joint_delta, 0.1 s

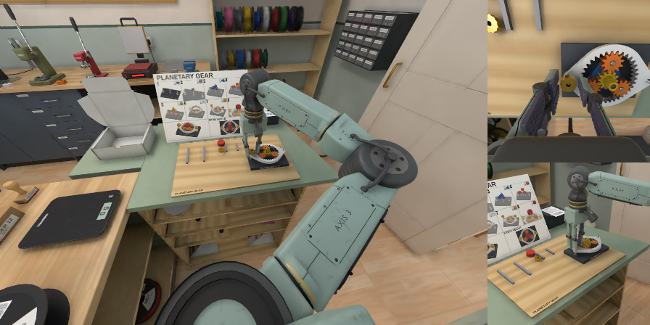R joints 70 102 -79 97 -77 99 -146, 706 -177 75, 0 0 -100, -8 -100 0, 30. Torso joints 619. Camera 235 -21 491, 69 -18 -70, -25 -97 0

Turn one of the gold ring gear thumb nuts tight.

R500501501499501501497490
